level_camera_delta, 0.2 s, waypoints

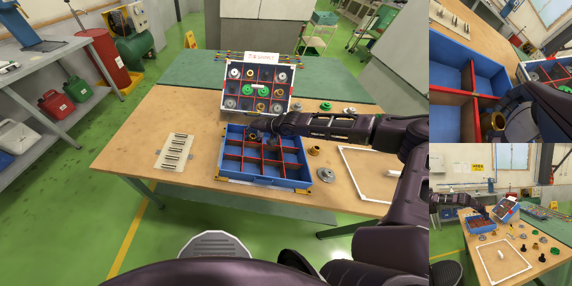R 169 485 415, -4 99 12, -65 -12 75, 26, tips 13 20 104, 20 57 105, 5 59 106, -8 36 47, -18 35 43. Base. Head 0 52. Camera 528, 0 79 62, 100 0 0

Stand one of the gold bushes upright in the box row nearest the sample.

R500505500500500500505t500497500i500503500m500503500r500500500l501499501 B500500500 E500499
